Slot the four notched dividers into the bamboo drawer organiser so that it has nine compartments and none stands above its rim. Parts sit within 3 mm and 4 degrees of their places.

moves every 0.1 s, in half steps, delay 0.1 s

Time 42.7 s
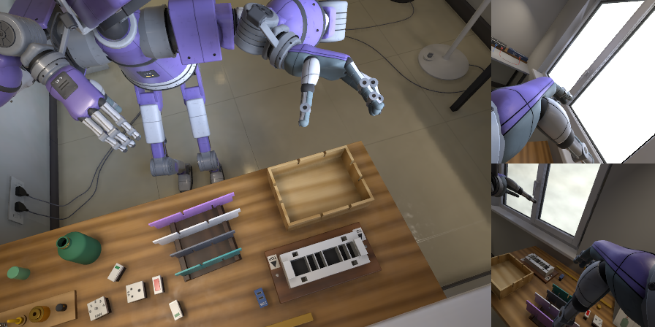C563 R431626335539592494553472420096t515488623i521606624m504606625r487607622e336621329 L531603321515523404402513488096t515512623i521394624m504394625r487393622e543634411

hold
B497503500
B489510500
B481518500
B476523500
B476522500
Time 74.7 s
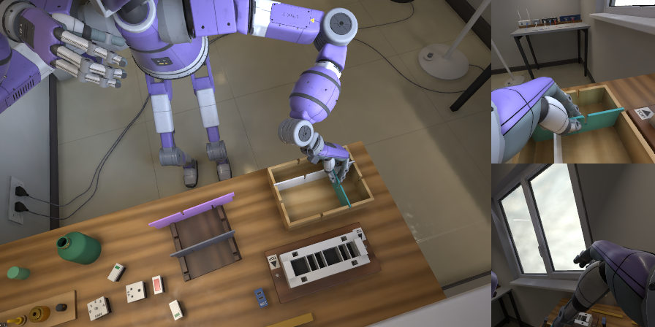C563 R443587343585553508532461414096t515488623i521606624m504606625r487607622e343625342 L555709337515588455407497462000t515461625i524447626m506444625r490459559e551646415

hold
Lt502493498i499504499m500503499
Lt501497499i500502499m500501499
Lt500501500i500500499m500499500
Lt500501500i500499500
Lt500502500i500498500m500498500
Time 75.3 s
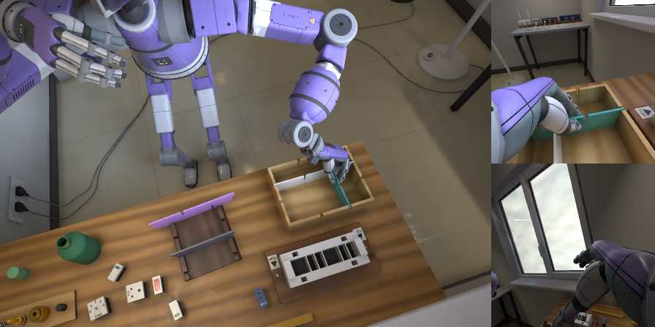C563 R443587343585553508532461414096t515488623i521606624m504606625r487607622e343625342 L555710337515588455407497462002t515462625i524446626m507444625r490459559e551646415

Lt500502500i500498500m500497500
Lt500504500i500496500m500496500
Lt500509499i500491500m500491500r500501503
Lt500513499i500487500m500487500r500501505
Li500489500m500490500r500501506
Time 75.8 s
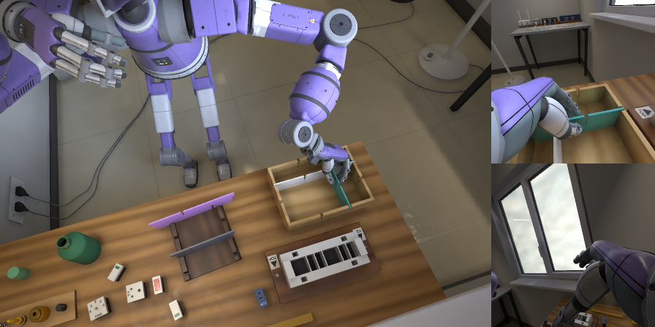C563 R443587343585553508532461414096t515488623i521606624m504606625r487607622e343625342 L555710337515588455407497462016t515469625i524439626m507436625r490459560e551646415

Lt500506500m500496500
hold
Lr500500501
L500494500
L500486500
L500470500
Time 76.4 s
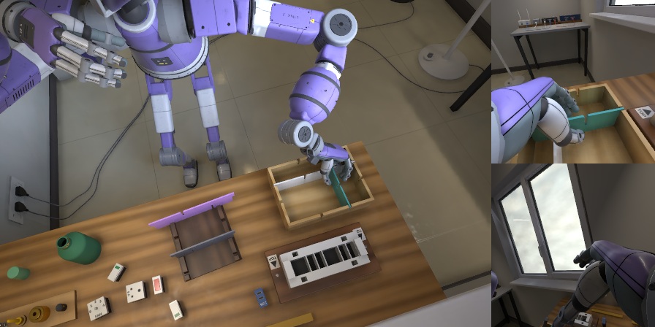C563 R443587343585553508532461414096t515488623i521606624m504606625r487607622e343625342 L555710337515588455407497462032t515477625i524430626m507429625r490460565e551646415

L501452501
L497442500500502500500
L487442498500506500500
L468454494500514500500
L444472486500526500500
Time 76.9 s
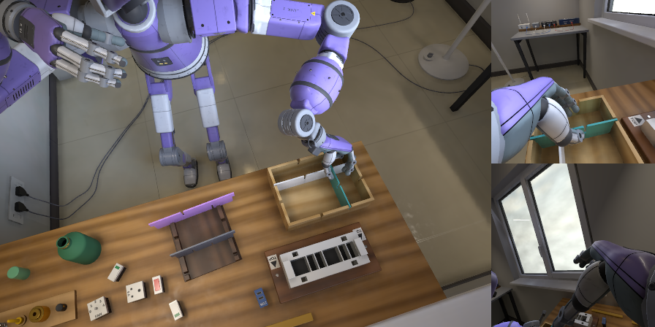C563 R443587343585553508532461414096t515488623i521606624m504606625r487607622e343625342 L554697337515588455407497464032t515477625i524430626m507429625r490460566e552642417

L418486477501538499500
L397496472501548499500
L384502467500552500500
L377502465500556500500e488530460
L375500462501558499500e487528453
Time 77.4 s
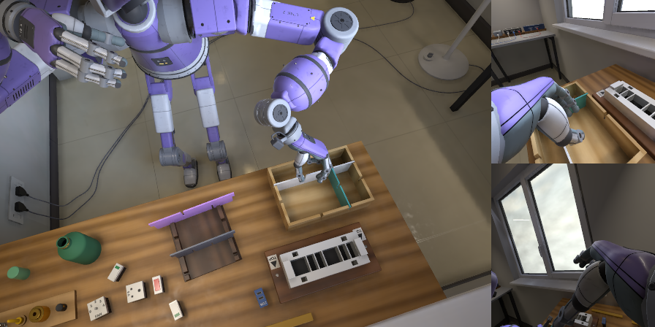C563 R443587343585553508532461414096t515488623i521606624m504606625r487607622e343625342 L530693330498588453400498500032t515477625i524430626m507429625r490460566e551646412

L378498459500558500500
L377500462500556500500
L376500466500556500500
L373500472500556500500
L371500476499556499500e471528443
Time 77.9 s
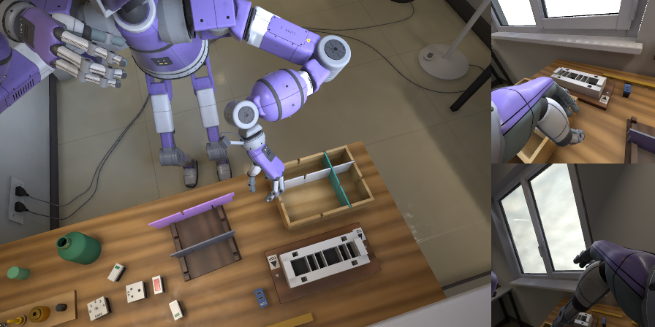C563 R443587343585553508532461414096t515488623i521606624m504606625r487607622e343625342 L496693321476589461414499550032t515477625i524430626m507429625r490460566e545655398

L374500482499556499500e465522443
L373500485500556500500e459524443
L387506491500550500500e462520451
L401512495499544501500e464518460
L427520496499532501500e473516473
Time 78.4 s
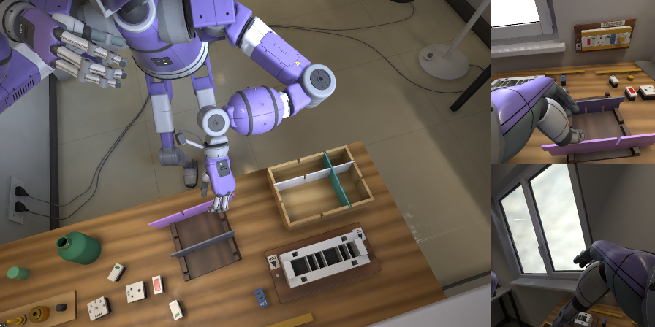C563 R443587343585553508532461414096t515488623i521606624m504606625r487607622e343625342 L462694316462589477449500586032t515477625i524430626m507429625r490460566e535662382

L456528496500520500500
L480526496500510500500
L494522500
L500514500
hold
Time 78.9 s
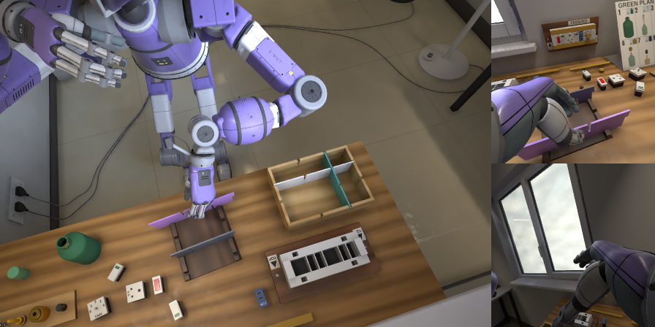C563 R443587343585553508532461414096t515488623i521606624m504606625r487607622e343625342 L450700316458589484466501594032t515477625i524430626m507429625r490460566e530666379

hold
L500504500t500498500i500502500m500501500
L501510501t500494500i500506500m500505500
L501518501
L503526500t500495500i500506500m500505500
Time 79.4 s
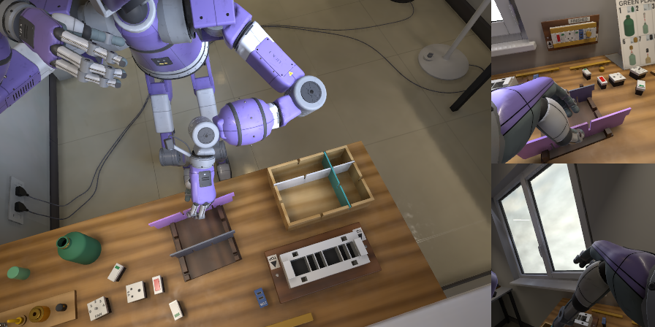C563 R443587343585553508532461414096t515488623i521606624m504606625r487607622e343625342 L450701316458589484465501594028t515475625i524432626m507431625r490460566e530667379

L500528500t500495500i500506500m500505500
L500526500t500496500i500506500m500505500
L500520500t500495500i500506500m500505500
L500514500t500495500i500506500m500505500
Lt500495500i500506500m500505500
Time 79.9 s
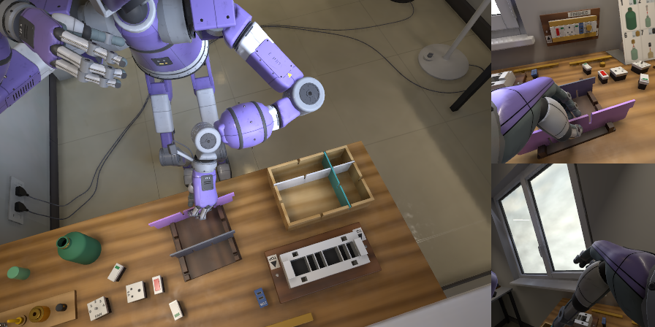C563 R443587343585553508532461414096t515488623i521606624m504606625r487607622e343625342 L450708316458589484465501594012t515467625i524442626m507439625r490460566e530670381

L500502500t500495500i500506500m500505500
Lt500495500m500505500
Lt500500499i499502499m500506500
Lt500496498i498505498m500501499
Lt500492497i499505498m499501498r500499498
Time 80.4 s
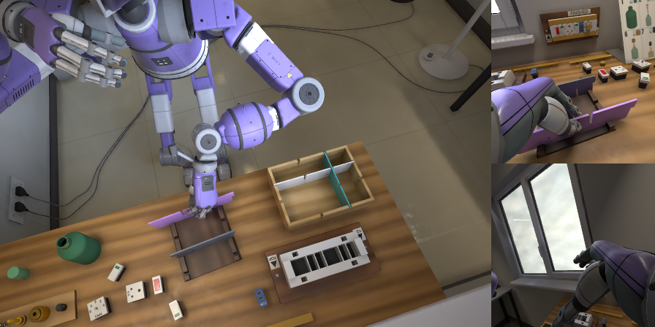C563 R443587343585553508532461414096t515488623i521606624m504606625r487607622e343625342 L450709316458589484465501594001t515463625i524447626m507446626r490460566e530670381

Lt501490497i500502499r500500497
Lt501491498
L500498500r500500497
L500488500
L500476500
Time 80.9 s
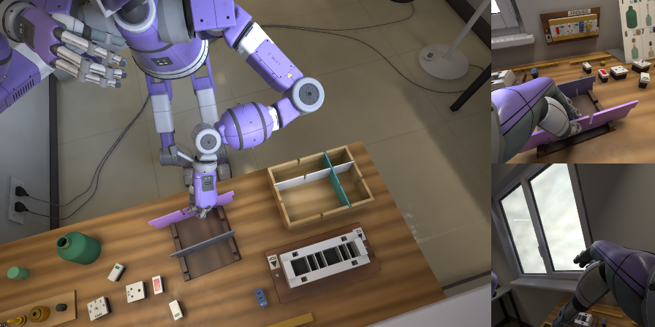C563 R443587343585553508532461414096t515488623i521606624m504606625r487607622e343625342 L450709316458589484465500594001t515464625i524450625m506447624r490460562e530670381

L500458500r500499498e505478488
L500442500e507470483
L500432500
L501432499i500499500m500502499
L508438500
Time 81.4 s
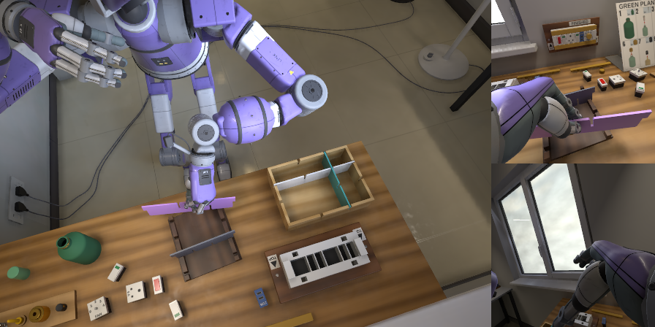C563 R443587343585553508532461414096t515488623i521606624m504606625r487607622e343625342 L450697316458589484465501594001t514464625i524451625m506446625r490458559e531665378

L524448503
L552466507499502501500
L579486510e559464568
L606496513499502499500e570448593
L618498515499504499500
